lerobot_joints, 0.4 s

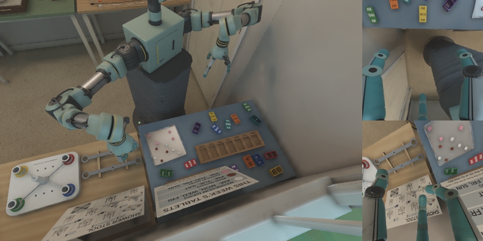R joints 100 82 -75 100 -146 151 132, 369 -517 267, 0 0 -100, 100 9 0, 61, tips 0 -85 146, 13 7 146, -13 7 146. L joints 109 34 -79 124 -107 122 -38, 354 119 295, 0 0 -100, 0 -100 0, 142, tips 0 82 147, 71 -41 147, -71 -41 147. Torso joints 325. Base. Camera 642 -556 959, -26 39 -88, 74 66 7
{"right_j1.pos": 99.7, "right_j2.pos": 82.0, "right_j3.pos": -75.0, "right_j4.pos": 100.4, "right_j5.pos": -146.1, "right_j6.pos": 150.7, "right_j7.pos": 132.2, "right_grip.pos": 43, "right_thumb_x.pos": 0.0, "right_thumb_y.pos": -85.0, "right_thumb_z.pos": 146.4, "right_index_x.pos": 13.2, "right_index_y.pos": 7.5, "right_index_z.pos": 146.5, "right_middle_x.pos": -13.2, "right_middle_y.pos": 7.5, "right_middle_z.pos": 146.5, "left_j1.pos": 109.0, "left_j2.pos": 33.7, "left_j3.pos": -78.9, "left_j4.pos": 124.1, "left_j5.pos": -106.5, "left_j6.pos": 121.9, "left_j7.pos": -38.1, "left_grip.pos": 100, "left_thumb_x.pos": 0.0, "left_thumb_y.pos": 82.0, "left_thumb_z.pos": 146.6, "left_index_x.pos": 71.1, "left_index_y.pos": -41.1, "left_index_z.pos": 146.5, "left_middle_x.pos": -71.1, "left_middle_y.pos": -41.1, "left_middle_z.pos": 146.5, "t1.pos": 325.0, "forward.pos": 0.0, "left.pos": 0.0, "turn_left.pos": 0.0}

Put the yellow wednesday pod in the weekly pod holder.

{"right_j1.pos": 99.7, "right_j2.pos": 81.9, "right_j3.pos": -75.0, "right_j4.pos": 100.5, "right_j5.pos": -146.2, "right_j6.pos": 150.8, "right_j7.pos": 132.3, "right_grip.pos": 42, "right_thumb_x.pos": 0.0, "right_thumb_y.pos": -85.0, "right_thumb_z.pos": 146.4, "right_index_x.pos": 12.9, "right_index_y.pos": 7.2, "right_index_z.pos": 146.3, "right_middle_x.pos": -12.9, "right_middle_y.pos": 7.2, "right_middle_z.pos": 146.3, "left_j1.pos": 109.0, "left_j2.pos": 33.8, "left_j3.pos": -78.9, "left_j4.pos": 124.1, "left_j5.pos": -106.5, "left_j6.pos": 121.9, "left_j7.pos": -38.2, "left_grip.pos": 100, "left_thumb_x.pos": 0.0, "left_thumb_y.pos": 82.0, "left_thumb_z.pos": 146.6, "left_index_x.pos": 71.1, "left_index_y.pos": -41.1, "left_index_z.pos": 146.5, "left_middle_x.pos": -71.1, "left_middle_y.pos": -41.1, "left_middle_z.pos": 146.5, "t1.pos": 325.0, "forward.pos": -0.1, "left.pos": -0.7, "turn_left.pos": 13.6}
